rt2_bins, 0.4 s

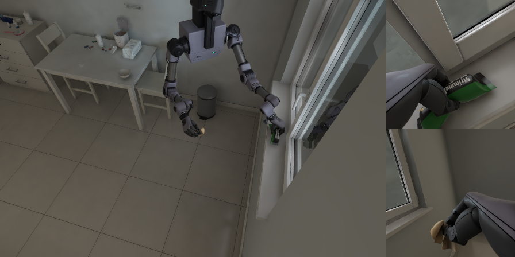R 579 -298 345, 65 51 -56, 74 -58 34, 0, tips 16 32 124, 20 44 123, 5 40 121, -11 47 122, -28 48 109. L 745 211 248, 14 -5 -99, -65 -76 -5, 15, tips 16 -28 125, 21 -58 126, 5 -58 125, -11 -53 122, -29 -53 109. Base. Camera 1412 -724 1565, -57 26 -78, 42 91 -1

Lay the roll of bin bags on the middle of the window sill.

0 128 128 128 128 128 128 255 128 128 128 128 128 128 128 128 128 128 128 128 128 128 128 128 128 128 128 128 128 76 128 151 128 130 102 128 128 106 128 125 103 129 123 104 129 128 128 128
